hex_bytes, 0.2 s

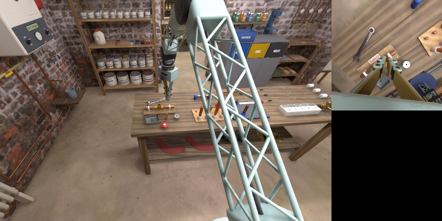R 17 668 883, 1 100 0, 76 -1 -65, 6. Camera 815, 0 68 73, 100 0 0

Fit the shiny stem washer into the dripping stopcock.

6346A6832800800800FF4
